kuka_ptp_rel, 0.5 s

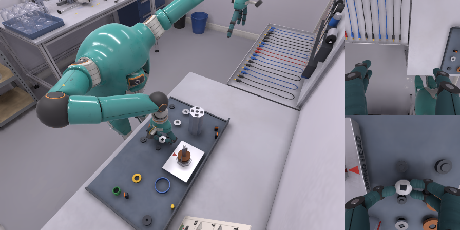R joints 132 77 -108 121 -77 68 62, 440 -204 21, 1 1 -100, -100 -7 -1, 26, tips 0 -21 129, 12 22 130, -12 22 130. L joints 146 84 -88 81 -66 115 -58, 485 348 301, 0 0 -100, 0 -100 0, 126, tips 0 75 145, 12 -74 147, -12 -74 147. Torso joints 394. Base. Camera 748 -564 728, -38 54 -76, 83 55 -2

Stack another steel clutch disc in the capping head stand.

R: PTP_REL {A1 4.03, A2 1.89, A3 3.42, A4 -1.34, A5 5.50, A6 6.12, A7 -2.79}
R: GRIP(11.3)
